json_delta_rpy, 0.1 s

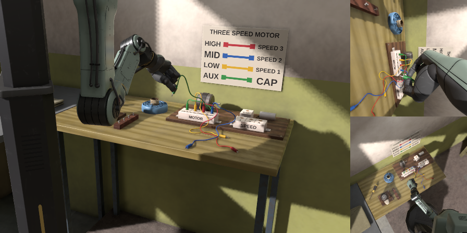R 410 270 989, 63 -33 -71, 44 90 -3, 0, tips 22 43 129, 25 66 131, 8 54 76, -14 51 68. Base. Camera -87 -927 1330, 36 87 -33, 93 -37 2

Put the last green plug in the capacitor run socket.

{"arm": {"position": {"x": 13.6, "y": -0.9, "z": 8.4}, "rotation": {"roll": 1.2, "pitch": -3.9, "yaw": -1.4}}}
